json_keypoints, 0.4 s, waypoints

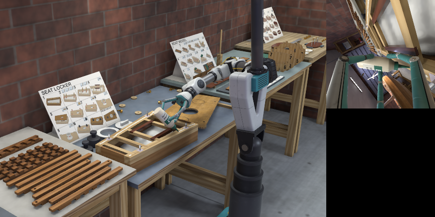R 368 184 152, 0 94 -34, -83 -19 -52, 51, tips 0 -29 198, 24 14 198, -34 19 200. Base. Camera -725 1713 971, 54 -75 -37, -81 -59 1
{"arm": {"points": [368.0, 71.0, 193.1, 397.5, 190.7, 171.1, 338.6, 177.3, 133.9], "thumb": [0.0, -29.1, 197.8], "index": [24.2, 14.0, 197.8], "middle": [-33.7, 18.6, 199.7]}, "base": [0.0, 0.0, 0.000]}

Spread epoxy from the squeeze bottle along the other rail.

{"arm": {"points": [383.7, 234.1, 193.9, 407.1, 352.3, 167.9, 360.6, 341.7, 138.5], "thumb": [0.0, -25.3, 197.0], "index": [13.3, 15.0, 196.9], "middle": [-16.7, 7.7, 195.7]}}
